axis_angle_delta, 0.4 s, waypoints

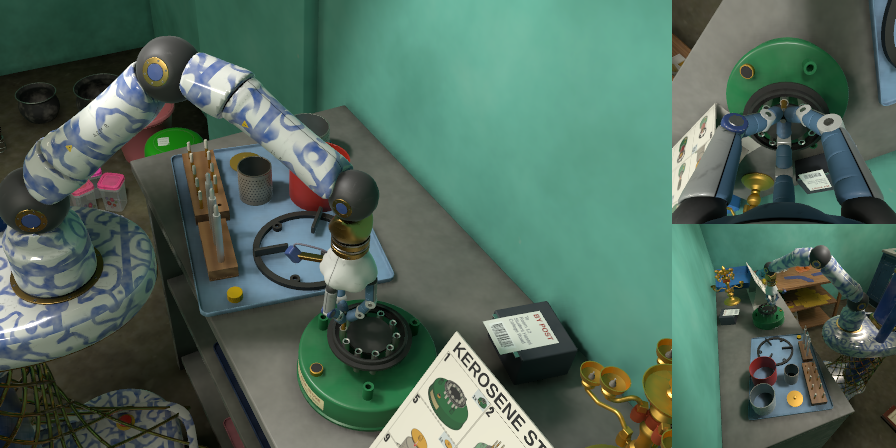R 531 -241 156, -1 -3 -100, 84 54 -2, 2, tips 0 -10 146, 8 4 146, -7 4 146. Base. Camera 284 -960 1052, 22 70 -68, 96 -26 4

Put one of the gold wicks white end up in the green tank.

position: 0.0 0.0 -2.1; rotation: -0.54 -0.74 0.40 0.1; gripper: 0.0; thumb: 0.0 0.1 -0.1; index: -0.1 -0.1 -0.1; middle: 0.2 -0.1 -0.1
